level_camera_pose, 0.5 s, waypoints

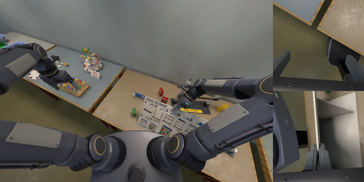R 252 578 261, -53 80 -26, 36 50 79, 3. L -410 429 327, 0 100 0, 100 0 0, 110. Base. Head 0 54. Camera 830, 0 81 58, 100 0 0
R563645315447580474536550579003 L397607332500600500600500500110 B500500500 E500500

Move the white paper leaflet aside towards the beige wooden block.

R563639316447581474537550578000
